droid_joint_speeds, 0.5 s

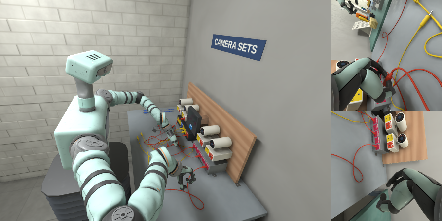R joints 76 94 -79 143 64 -80 71, 411 -304 192, 20 -44 -88, 91 42 -1, 11, tips 14 22 91, 15 56 92, 6 36 62. L joints 63 52 -70 112 62 -54 13, 482 72 83, 40 11 -91, -25 97 1, 2, tips 15 -28 90, 16 -48 91, 5 -38 52. Torso joints 296. Base. Camera 181 -668 779, 25 84 -48, 96 -26 5

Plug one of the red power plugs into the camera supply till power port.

[0.00, 0.00, 0.00, 0.00, 0.00, 0.00, 0.00, 0.86, 0.000, 0.000, 0.000, 0.000, 0.000, 0.000, 0.000, 0.000, 0.000, 0.28, -0.50, -0.16, -1.10, 1.01, 0.41, -1.49, 1.00, 0.002, -0.010, -0.006, 0.003, 0.010, -0.009, 0.000, 0.000, 0.000, 0.000, 0.000, 0.000, 0.000]
